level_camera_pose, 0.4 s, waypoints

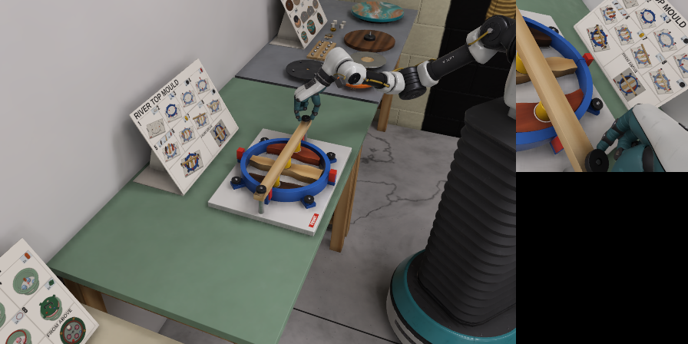R 158 852 1402, 0 100 0, -99 0 -13, 17, tips 14 23 124, 15 66 125, 6 45 70, -10 41 62, -22 40 56. Base. Camera 970, 0 61 79, 100 1 0
R540713600500600500401500487017t500500500i500500500m500500500r500500500l500500500 B500500500

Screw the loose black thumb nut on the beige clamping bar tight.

R540713601500600500401500487010t483506500i517495500m500500499l501500500
